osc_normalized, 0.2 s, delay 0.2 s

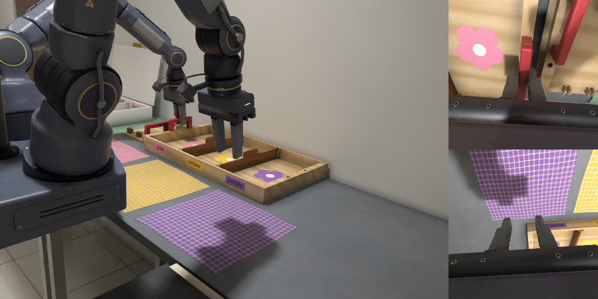R 313 -320 953, 20 0 -98, -1 100 0, 36. L 601 191 859, 15 0 -99, -1 100 0, 13. Base. Camera -217 -819 1192, 68 66 -31, 71 -70 6

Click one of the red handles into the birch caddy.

[0.000, 0.000, 0.000, 0.000, 0.000, 0.000, 0.34, -0.001, 0.002, -0.022, 0.002, 0.004, -0.003, 1.00, 0.000, 0.000, 0.000]
